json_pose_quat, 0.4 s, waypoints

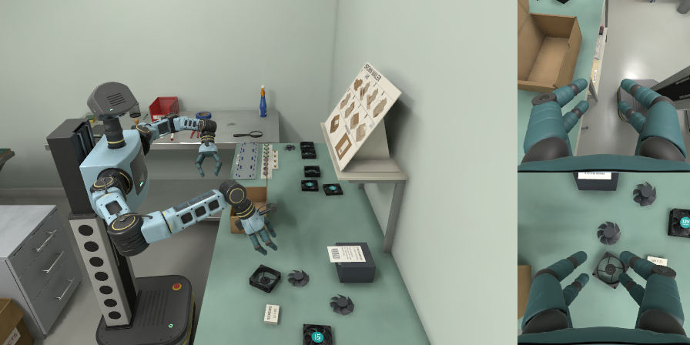R 591 -389 951, 47 -3 -88, -7 -100 0, 44, tips 19 -30 131, 19 30 131, -19 30 131, -19 -30 131. L 378 115 944, 0 -71 -71, -100 0 0, 44, tips 19 31 131, 19 -30 131, -19 -30 131, -19 30 131. Base. Camera 509 -1251 1698, 6 87 -49, 100 -8 -3
{"right": {"position": [0.591, -0.389, 0.951], "rotation": [0.008, 0.970, -0.032, 0.241], "gripper": 0.044, "thumb": [0.019, -0.030, 0.131], "index": [0.019, 0.030, 0.131], "middle": [-0.019, 0.030, 0.131], "ring": [-0.019, -0.030, 0.131]}, "left": {"position": [0.378, 0.115, 0.944], "rotation": [0.271, 0.653, -0.653, 0.271], "gripper": 0.044, "thumb": [0.019, 0.031, 0.131], "index": [0.019, -0.030, 0.131], "middle": [-0.019, -0.030, 0.131], "ring": [-0.019, 0.030, 0.131]}, "base": [0.000, 0.000, 0.000]}

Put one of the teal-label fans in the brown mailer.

{"right": {"position": [0.590, -0.388, 0.952], "rotation": [0.009, 0.970, -0.031, 0.242], "thumb": [0.019, -0.031, 0.131], "index": [0.019, 0.029, 0.130], "ring": [-0.019, -0.031, 0.131]}, "left": {"position": [0.378, 0.116, 0.944], "rotation": [0.272, 0.652, -0.653, 0.273], "thumb": [0.019, 0.030, 0.131]}, "base": [0.031, -0.042, -0.031]}
